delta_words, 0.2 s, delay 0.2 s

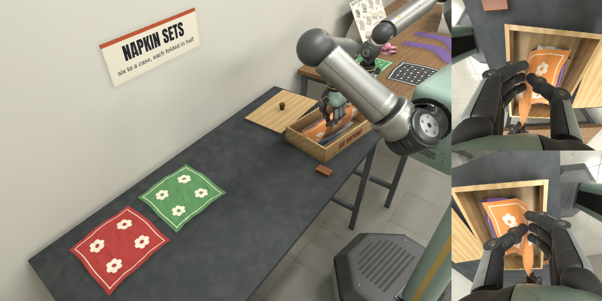R 511 778 1197, 0 100 1, 62 0 -78, 0, tips 0 -7 143, 23 6 146, 0 10 146, -23 7 146. L 357 779 1078, 0 100 1, -63 -1 78, 0, tips 0 8 144, 23 -6 146, 0 -9 145, -23 -6 145. Base. Camera 934, -6 64 77, 100 9 0

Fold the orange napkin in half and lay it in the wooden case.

R left 5 down 5 away 6 tipaway 1t500503499i500500500m500490496r500500500 L left 5 down 5 away 6 tipaway 1 open 1t500496498i500500500m500508496r500500500 B500500500
